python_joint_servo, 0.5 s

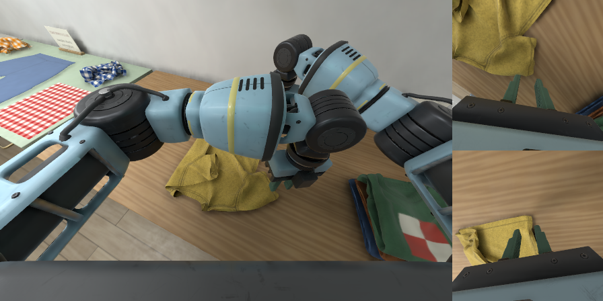R joints 114 21 -73 65 74 -95 63, 663 -165 873, 10 1 -100, -38 -93 -5, 28. L joints 121 -11 -87 87 90 -96 108, 380 -138 873, -1 5 -100, 16 -99 -5, 31. Torso joints 336. Base. Head 0 52. Camera 212 0 1229, 62 0 -79, 0 -100 0
right.servo_j([1.997, 0.372, -1.275, 1.131, 1.296, -1.658, 1.103])
right.gripper.move(0.028)
left.servo_j([2.115, -0.194, -1.520, 1.521, 1.575, -1.674, 1.877])
left.gripper.move(0.031)
torso.move(0.336)
base.move(0.000, 0.000, 0.000)
head.move(0.001, 0.906)

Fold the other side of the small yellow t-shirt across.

right.servo_j([1.924, 0.369, -1.286, 1.109, 1.251, -1.588, 1.093])
right.gripper.move(0.024)
left.servo_j([2.041, -0.204, -1.585, 1.502, 1.507, -1.619, 1.897])
left.gripper.move(0.027)
head.move(0.004, 0.906)
